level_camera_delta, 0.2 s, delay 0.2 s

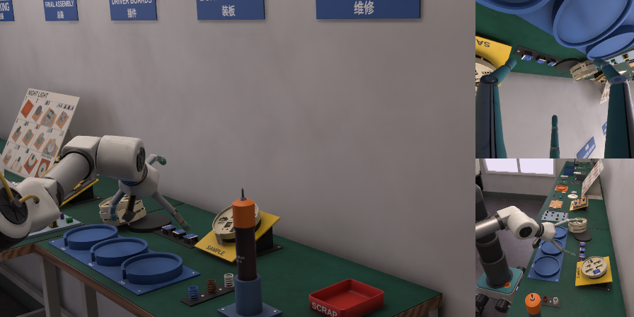R -213 451 1553, 7 55 83, -74 -53 41, 175, tips 0 -96 200, 83 48 200, -83 48 200. Camera 1344, -1 23 97, 100 6 0

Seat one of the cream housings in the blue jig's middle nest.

R418490601484491521500i500500500m500500500
